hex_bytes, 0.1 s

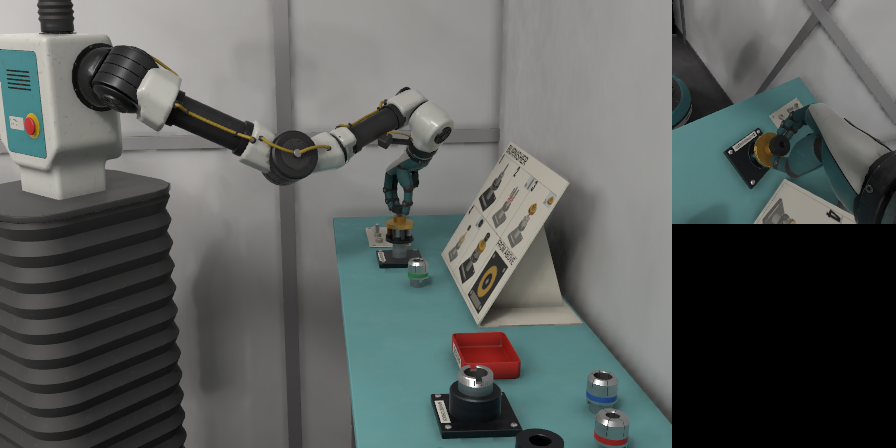R 135 449 1760, 0 100 0, -43 0 90, 32, tips 15 23 125, 24 70 125, 6 70 126, -10 42 56, -22 42 51. Base. Camera 578, 0 27 96, 100 2 0

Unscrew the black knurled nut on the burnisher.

7FD7F98057FC7E8A1B93C80080080080080080080080080080080C8178017F0837800800800
